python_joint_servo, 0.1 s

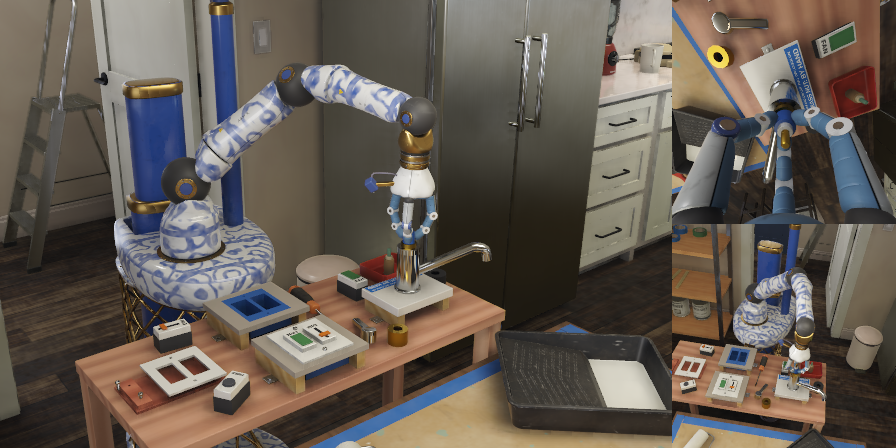R joints 107 -47 121 72 38 83 -120, 462 347 175, -3 -2 -100, -74 67 1, 17, tips 0 -16 145, 16 9 146, -13 8 145. Torso joints 518. Base. Camera 1725 -484 787, -83 43 -36, 46 89 -1
arm.servo_j([1.874, -0.813, 2.114, 1.262, 0.667, 1.455, -2.102])
arm.gripper.move(0.017)
arm.move_thumb(0.000, -0.016, 0.145)
arm.move_index(0.016, 0.009, 0.146)
arm.move_middle(-0.013, 0.008, 0.145)
torso.move(0.518)
base.move(0.000, 0.000, 0.000)

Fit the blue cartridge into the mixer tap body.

arm.servo_j([1.875, -0.829, 2.123, 1.281, 0.676, 1.431, -2.110])
arm.gripper.move(0.027)
arm.move_thumb(0.001, 0.015, 0.126)
arm.move_index(-0.021, -0.015, 0.113)
arm.move_middle(0.021, -0.012, 0.115)
